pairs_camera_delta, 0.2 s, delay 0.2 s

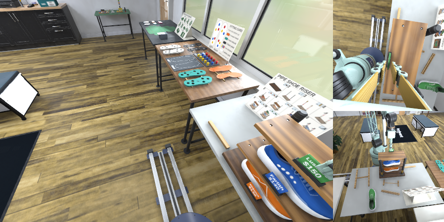R 408 135 294, 0 67 74, 96 -22 20, 22. Base. Head 37 48. Camera 731, 0 -67 -74

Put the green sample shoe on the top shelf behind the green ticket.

position x=+52 y=-4 z=-33 rotation rx=-0.2 ry=-6.4 rz=-6.8 | base forward=+0 left=+0 turn_left=+0.0 | head pan=-0.1 tilt=+0.0
